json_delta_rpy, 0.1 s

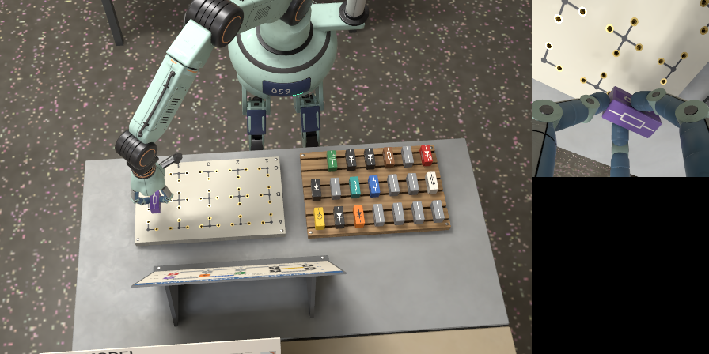R 433 -383 890, -1 1 -100, 100 1 -1, 25, tips 0 -20 145, 18 10 145, -18 10 145. Base. Camera 1230 -128 2478, -46 2 -89, 7 100 -1

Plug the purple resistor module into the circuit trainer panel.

{"arm": {"position": {"x": 2.2, "y": -8.3, "z": -6.9}, "grip": 0.07}}
